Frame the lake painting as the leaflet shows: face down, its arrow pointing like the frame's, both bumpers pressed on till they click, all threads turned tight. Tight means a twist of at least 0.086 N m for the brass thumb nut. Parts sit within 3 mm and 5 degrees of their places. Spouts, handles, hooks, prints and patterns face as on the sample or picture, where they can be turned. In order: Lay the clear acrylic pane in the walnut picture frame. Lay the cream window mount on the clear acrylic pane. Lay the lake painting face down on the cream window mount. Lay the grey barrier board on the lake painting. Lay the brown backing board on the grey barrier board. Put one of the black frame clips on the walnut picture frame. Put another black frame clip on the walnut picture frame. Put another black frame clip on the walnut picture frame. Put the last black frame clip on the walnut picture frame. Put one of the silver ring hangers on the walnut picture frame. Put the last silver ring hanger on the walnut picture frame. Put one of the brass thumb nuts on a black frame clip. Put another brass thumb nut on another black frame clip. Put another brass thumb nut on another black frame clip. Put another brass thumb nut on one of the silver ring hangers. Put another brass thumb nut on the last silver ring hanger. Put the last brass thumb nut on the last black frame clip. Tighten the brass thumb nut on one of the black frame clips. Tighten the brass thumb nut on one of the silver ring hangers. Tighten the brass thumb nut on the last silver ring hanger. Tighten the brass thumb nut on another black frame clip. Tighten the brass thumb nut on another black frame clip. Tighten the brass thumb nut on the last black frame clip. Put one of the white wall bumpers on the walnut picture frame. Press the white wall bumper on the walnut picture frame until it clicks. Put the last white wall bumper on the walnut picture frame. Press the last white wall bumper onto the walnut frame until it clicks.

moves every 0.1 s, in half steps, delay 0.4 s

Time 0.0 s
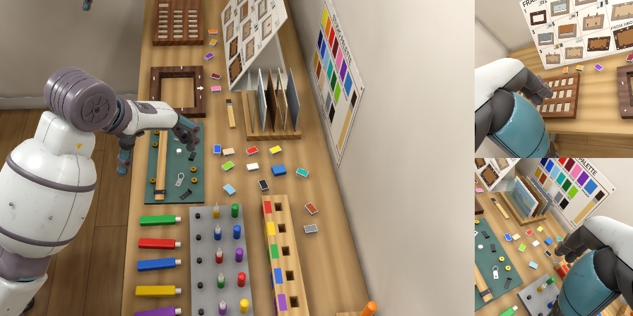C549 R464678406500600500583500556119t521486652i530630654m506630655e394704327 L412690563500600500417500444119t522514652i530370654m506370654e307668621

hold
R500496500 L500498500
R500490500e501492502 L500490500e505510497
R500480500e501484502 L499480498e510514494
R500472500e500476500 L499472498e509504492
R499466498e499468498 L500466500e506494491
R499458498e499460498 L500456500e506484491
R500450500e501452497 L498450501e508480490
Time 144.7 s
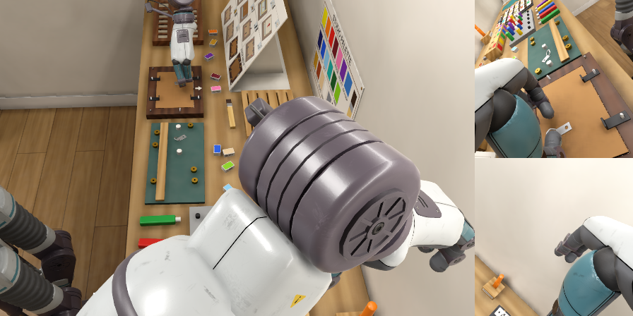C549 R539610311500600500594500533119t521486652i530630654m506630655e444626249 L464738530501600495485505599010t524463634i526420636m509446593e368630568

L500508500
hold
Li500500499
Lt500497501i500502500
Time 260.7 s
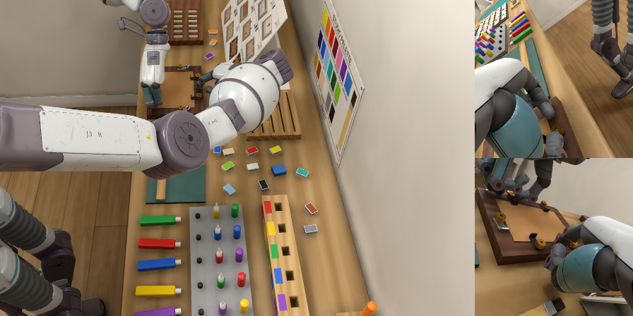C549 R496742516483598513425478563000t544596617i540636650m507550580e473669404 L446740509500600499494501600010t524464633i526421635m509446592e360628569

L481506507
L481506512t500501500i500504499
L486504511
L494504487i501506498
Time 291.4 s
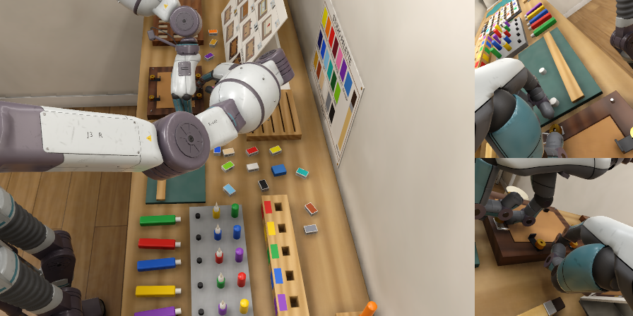C549 R496741516483598513425478563000t544596617i540636650m507550580e474670403 L468740498500600498493502600011t524464634i526421635m509446593e381633565

L482506509t501502501
L481506512i500504499
L485506509t500501500
L494506487i501507498
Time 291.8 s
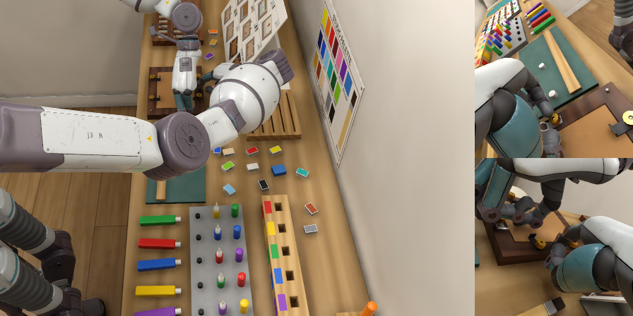C549 R496741516483598513425478563000t544596617i540636650m507550580e474670403 L467739502500600498493502600009t524461633i526418636m509446593e379632565

L506506464
L515504467i500502500
L518502487i500499500
L518502498
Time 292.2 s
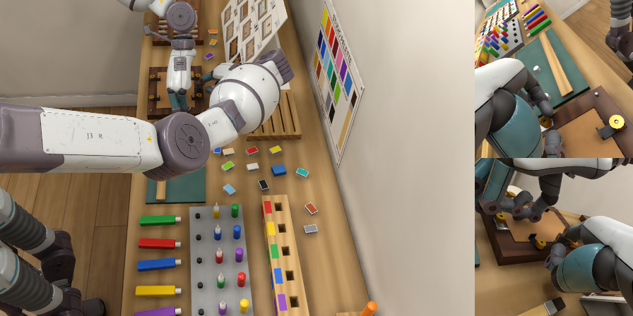C549 R496741516483598513425478563000t544596617i540636650m507550580e474670403 L463740502500600498493502600010t524463633i526419636m509446593e376632566

Ri496471507 L519504500i500498500
L519504500t498496499
L515504502t497496498
L506504510t497495498
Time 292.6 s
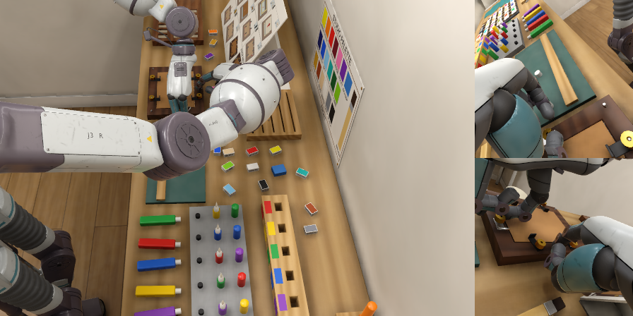C549 R496741516483598513425478563000t544596617i540636650m507550580e474670403 L465740497500600499493501600011t526465634i526422635m509446593e379633565

L498504515t498494498
L497502514
Lt500498500
Ri497470506 Lt501501501
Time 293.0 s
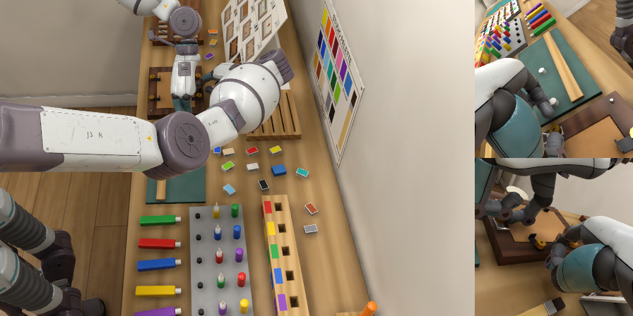C549 R496742516483598513425478563000t544596617i540636650m507550580e474670403 L467740498500600498493502600012t524465634i526421635m509446593e380633565

L502504503t501502501
L503504505
L508504514
L514504519
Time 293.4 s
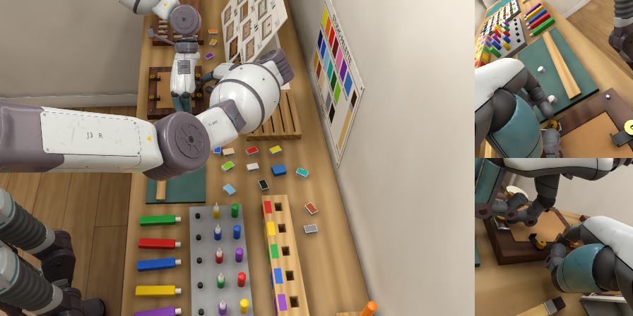C549 R496741516483598513425478563000t544596617i540636650m507550580e474670403 L467740499500600498494502600007t523460632i526421635m509446593e379633565

L506504517
L495504510
L486504508t500501500i500502500
L479506508
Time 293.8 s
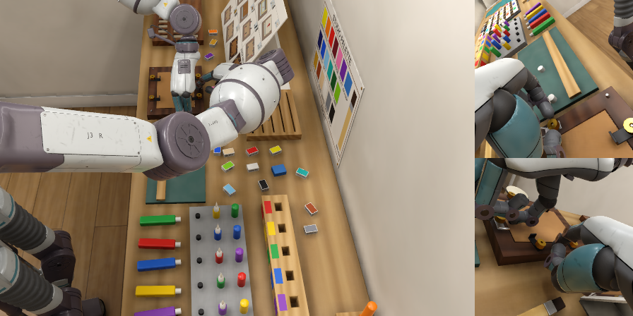C549 R496741516483598513425478563000t544596617i540636650m507550580e474670403 L467740501500600498493502600009t524462633i526420635m509446593e380633565

L479506511i500504499
L485508509i501506499
L494508487i501507498
L506508464i501507498e518500496
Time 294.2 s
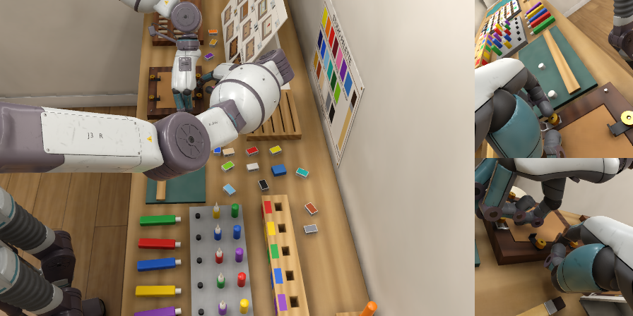C549 R496742516483598513425478563000t544596617i540636649m507550580e474670403 L466739502500600498493502600011t524462633i525417636m509446593e377632565

Ri497471507 L513504468i500502499
L518500487i500499500
L518502498i500498500
L519504500t499497499
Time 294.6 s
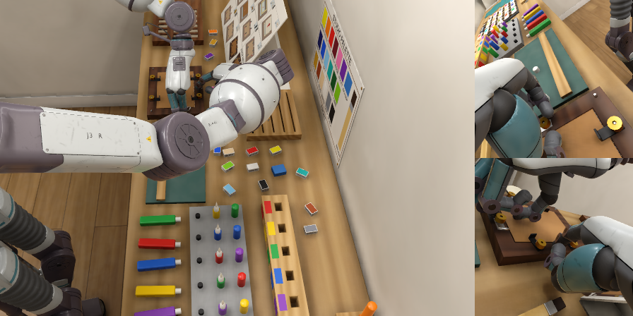C549 R496741516483598513425478563000t544596617i540636649m507550580e474670403 L463740500500600498493502600009t524463633i526422635m509446593e377632565

L519504500
L517504504t498496498
L513504518t498495498
L507504534
